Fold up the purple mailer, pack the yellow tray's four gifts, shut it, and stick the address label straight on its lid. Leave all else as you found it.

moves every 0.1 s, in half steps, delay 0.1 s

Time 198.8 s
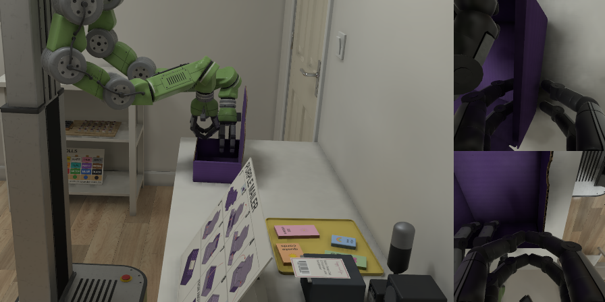C521 R487651693500595531400500500000t518490642i518501641m482504641r482493641e422601633 L508666698502593463496538593031t518524647i518477647m482476646r482524647e429604719

Rt500494502i500508504m500508503r500492503
Rt500502499i500497499m500497499r500503499
Rt500519491i500476484m500476486r500525486
Rt500530482i500462469m500461471r500539472
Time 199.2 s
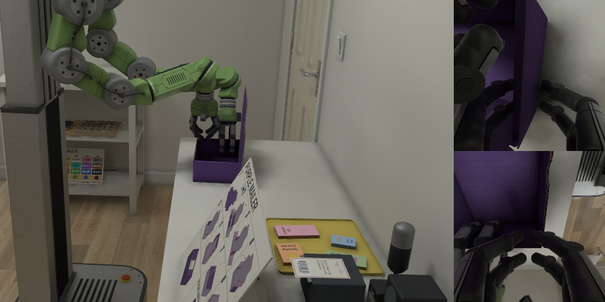C521 R487651693500595531400500500001t518487643i518504643m482507643r482490643e422601633 L508666698502593463496538593031t518524647i518477647m482476646r482524647e429604719

Rt500524485i500469475m500469476r500532477
Rt500516490i500477484m500477484r500523485
Rt500510495i500486492m500486492r500515492
Rt500503498i500495497m500495497r500506497
Rt500496501i500504502m500504502r500496502
Rt500493503i500508504m500508504r500492504
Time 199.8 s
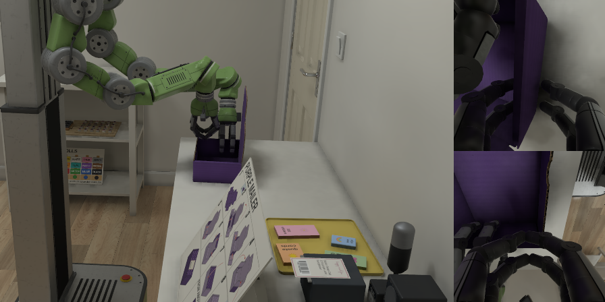C521 R487651693500595531400500500000t518490642i518501641m482505641r482493641e422601633 L508666698502593463496538593031t518524647i518477647m482476646r482524647e429604719

Rt500494502m500507503
Rt500503499i500496498m500496498r500504498
Rt500519491i500475484m500475485r500525485
Rt500530482i500462469m500461471r500539471
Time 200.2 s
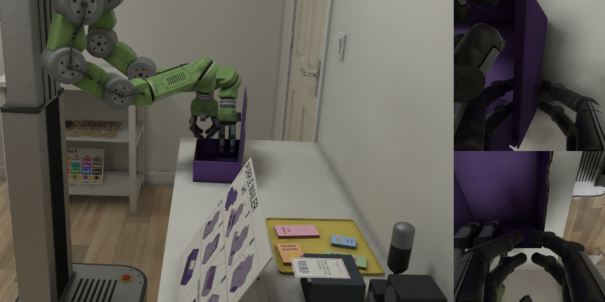C521 R487651693500595531400500500001t518487643i518504643m482508643r482491643e422601633 L508666698502593463496538593031t518524647i518477647m482476646r482524647e429604719

Rt500526484i500467473
Rt500519489i500475482m500474483r500526483
Rt500512493i500483489m500483490r500518490
Rt500505497i500491496m500491496r500509496
Rt500499500i500501501m500501500r500500501
Rt500493503i500509505m500508504r500492504
Rt500494502m500508503r500492503
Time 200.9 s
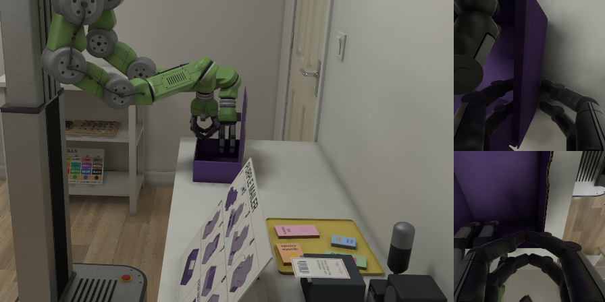C521 R487651693500595531400500500000t518489642i518501641m482505641r482493642e422601633 L508666698502593463496538593031t518524647i518477647m482476646r482524647e429604719

Rt500497502i500505503m500504503r500495502
Rt500514494i500482490m500482491r500518491
Rt500527485i500465474m500465476r500536477
Rt500529482i500462468m500462470r500538471
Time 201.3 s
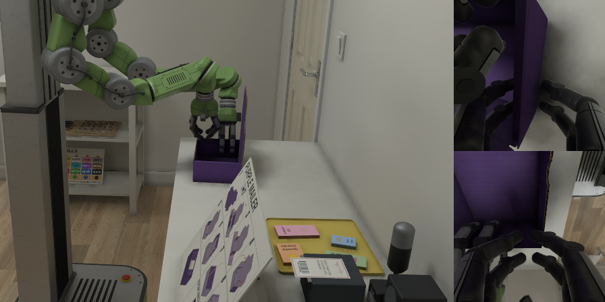C521 R487651693500595531400500500001t518487644i518504644m482507643r482491643e422601633 L508666698502593463496538593031t518524647i518477647m482476646r482524647e429604719

Rt500523486i500470476m500470477r500530478
Rt500516491i500478485m500477486r500522486
Rt500509495i500486491m500486492r500514492
Rt500502499i500495498m500495498r500505498
Rt500496501i500504502m500504502r500495502
Rt500494502i500508504m500508503r500492503
Ri500507503
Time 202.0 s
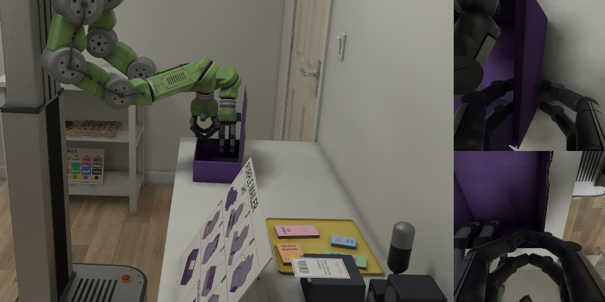C521 R487651693500595531400500500000t518489643i518502642m482505642r482493642e422601633 L508666698502593463496538593031t518524647i518477647m482476646r482524647e429604719

Rt500505498i500494497m500494497r500507497
Rt500520491i500473483m500473485r500527485
Rt500530482i500461468m500460470r500540471
Rt500523486i500470476m500469477r500531478
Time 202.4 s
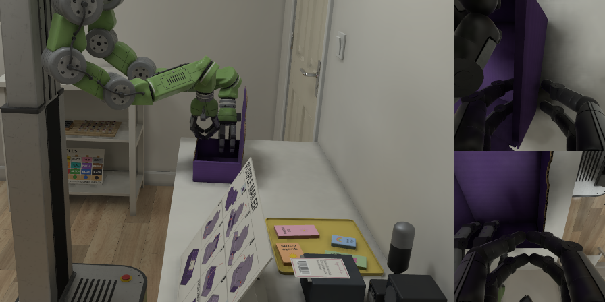C521 R487651693500595531400500500000t518490642i518501642m482505641r482494641e422601633 L508666698502593463496538593031t518524647i518477647m482476646r482524647e429604719

Rt500516491i500478485m500478486r500523486
Rt500509495i500486491m500486492r500514492
Rt500502499i500495498m500495498r500505498
Rt500495501i500504502m500505502r500495502
Rt500493502i500508503m500508503r500492503
Rt500495502i500507503
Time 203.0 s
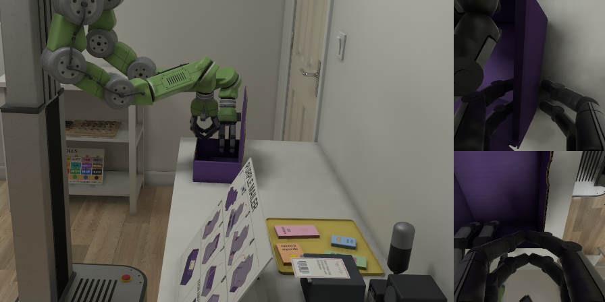C521 R487651693500595531400500500000t518488643i518503643m482506642r482491643e422601633 L508666698502593463496538593031t518524647i518477647m482476646r482524647e429604719

Rt500509496i500489494m500489494r500512494
Rt500524488i500469479m500469480r500532481
Rt500530482i500462469m500462471r500539471
Rt500521488i500472479m500472481r500528481
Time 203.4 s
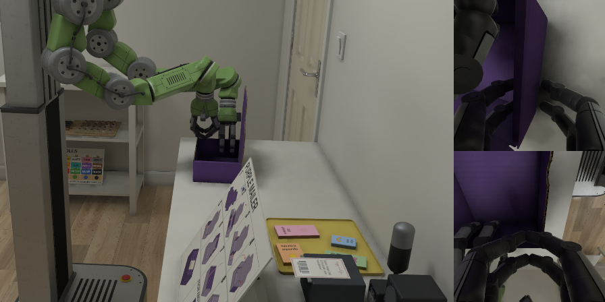C521 R487651693500595531400500500000t518491642i518501641m482504641r482494641e422601633 L508666698502593463496538593031t518524647i518477647m482476646r482524647e429604719

Rt500514492i500480487m500480488r500520488
Rt500507496i500488493m500489494r500511494
Rt500500499i500498500m500498500r500502500
Rt500493502i500507504m500508504r500492504
Ri500508503
Rt500496502i500506503
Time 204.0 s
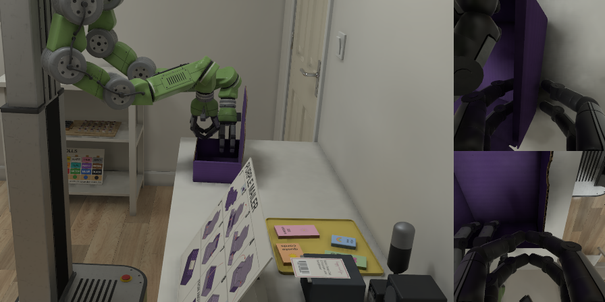C521 R487651693500595531400500500000t518488643i518502643m482506642r482492643e422601633 L508666698502593463496538593031t518524647i518477647m482476646r482524647e429604719

Rt500510496i500487493m500487493r500514493
Rt500524487i500469478m500468479r500532479
Rt500530482i500462468m500461470r500539470
Rt500521488i500472479m500472480r500528480
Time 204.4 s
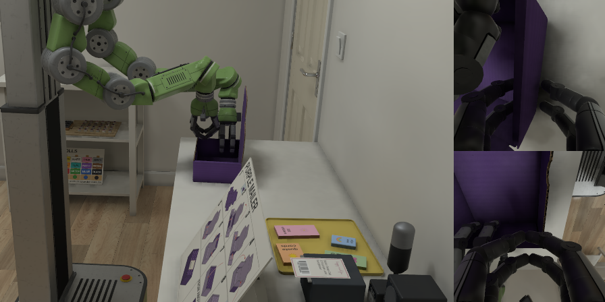C521 R487651693500595531400500500000t518490642i518501641m482504641r482494641e422601633 L508666698502593463496538593031t518524647i518477647m482476646r482524647e429604719

Rt500514492i500480487m500480488r500520488
Rt500507497i500489494m500489495r500511495
Rt500501500i500498500m500498500r500502500
Rt500493503i500507504m500508504r500493504
Ri500507504m500508503r500493503
hold
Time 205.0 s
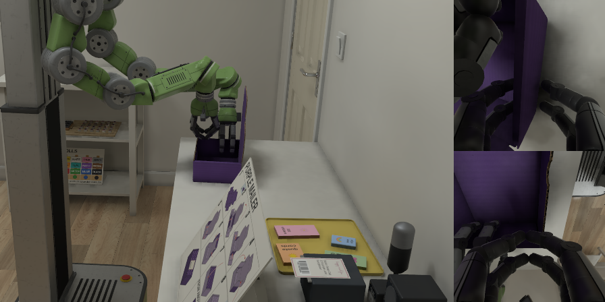C521 R487651693500595531400500500001t518487644i518504644m482508643r482490644e422601633 L508666698502593463496538593031t518524647i518477647m482476646r482524647e429604719

Rt500510495i500487492m500487493r500513493
Rt500525487i500469478m500468480r500532480
Rt500530481i500462468m500461470r500539470
Rt500523486i500470477m500470478r500530478
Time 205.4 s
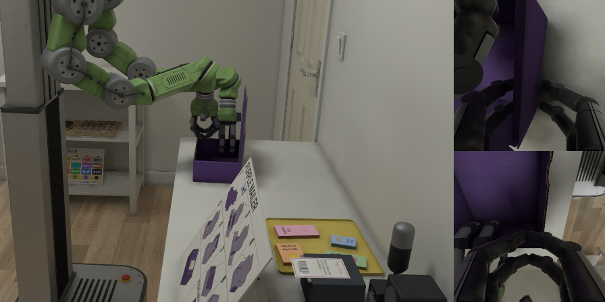C521 R487651693500595531400500500000t518491642i518501641m482504641r482494641e422601633 L508666698502593463496538593031t518524647i518477647m482476646r482524647e429604719

Rt500516491i500478485m500478486r500522486
Rt500509495i500486492m500487493r500514493
Rt500502499i500495498m500496498r500505498
Rt500495501i500505502m500505502r500495502
Rt500494502i500508504m500508503r500492503
Rt500495502m500507503
Rt500505499i500494498m500494498r500506498
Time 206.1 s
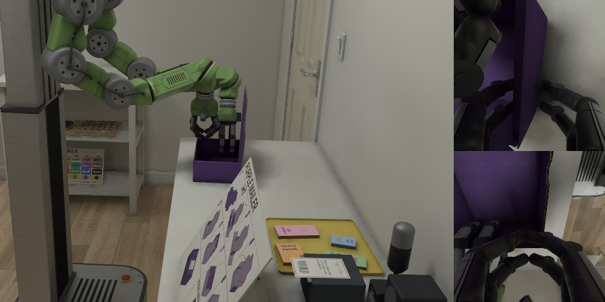C521 R487651693500595531400500500002t518486643i518504643m482508643r482490643e422601633 L508666698502593463496538593031t518524647i518477647m482476646r482524647e429604719

Rt500520491i500473483m500473485r500527485
Rt500531481i500461467m500460469r500540470
Rt500523485i500470475m500470477r500531477
Rt500516491i500478485m500478486r500523486
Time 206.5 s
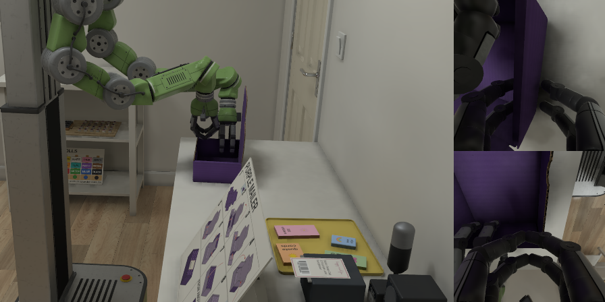C521 R487651693500595531400500500000t518491642i518500641m482503641r482494641e422601633 L508666698502593463496538593031t518524647i518477647m482476646r482524647e429604719

Rt500509495i500486492m500487493r500514493
Rt500502499i500495498m500496498r500505498
Rt500495501i500505502m500505502r500495502
Rt500494502i500508503m500508503r500492503
Ri500507503
Rt500505499i500494498m500494498r500506498
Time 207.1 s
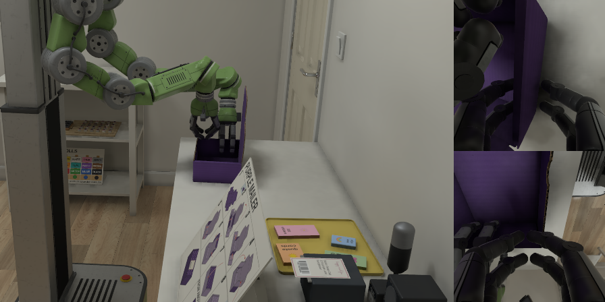C521 R487651693500595531400500500004t518485644i518506644m482509643r482488644e422601633 L508666698502593463496538593031t518524647i518477647m482476646r482524647e429604719

Rt500520491i500474484m500473485r500527485
Rt500531482i500461468m500460470r500540471
Rt500523486i500470476m500469477r500531478
Rt500516490i500478484m500478485r500523485
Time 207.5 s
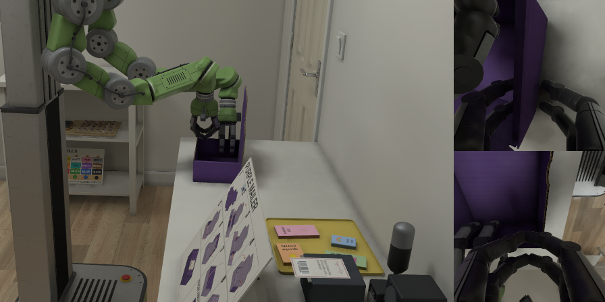C521 R487651693500595531400500500000t518491642i518500641m482503641r482494641e422601633 L508666698502593463496538593031t518524647i518477647m482476646r482524647e429604719

Rt500509495i500486492m500486492r500514492
Rt500502499i500495498m500495498r500505498
Rt500495501i500505502m500505502r500495502
Rt500494502i500508504m500508503r500492503
hold
Rt500508497i500490495m500490495r500510495
